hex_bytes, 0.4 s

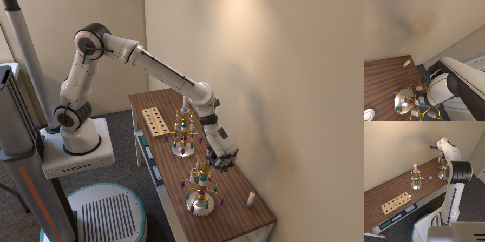R 157 722 661, -17 98 -6, 78 10 -62, 13, tips 30 42 177, 30 95 177, 7 57 91, -14 54 84, -30 53 77. Base. Camera 945, 2 60 80, 100 -3 0

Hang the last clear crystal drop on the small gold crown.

8EF79F73C800800800E73800800800800800800800800800800800800800800800800800800
